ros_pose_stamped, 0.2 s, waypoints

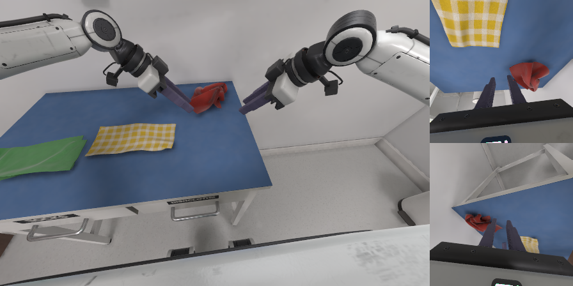R 510 -152 859, 43 42 -80, -84 51 -19, 28. L 562 33 842, 12 -56 -82, 98 20 1, 34. Base. Head -7 52. Camera 145 -9 1148, 62 -7 -78, -12 -99 0
right_pose: {position: {x: 0.5098, y: -0.1522, z: 0.8590}, orientation: {x: -0.490, y: 0.812, z: 0.069, w: 0.309}}
right_gripper: {position: 0.0282}
left_pose: {position: {x: 0.5615, y: 0.0329, z: 0.8422}, orientation: {x: 0.606, y: 0.737, z: -0.184, w: 0.235}}
left_gripper: {position: 0.0343}
base: {forward: 0.0000, left: 0.0000, turn_left: 0.000}
head: {pan: -0.121, tilt: 0.900}

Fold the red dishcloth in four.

right_pose: {position: {x: 0.5298, y: -0.1395, z: 0.8566}, orientation: {x: -0.427, y: 0.837, z: 0.074, w: 0.335}}
right_gripper: {position: 0.0267}
left_pose: {position: {x: 0.5833, y: 0.0181, z: 0.8292}, orientation: {x: 0.569, y: 0.757, z: -0.193, w: 0.257}}
base: {forward: -0.0001, left: 0.0000, turn_left: 0.000}
head: {pan: -0.119, tilt: 0.901}
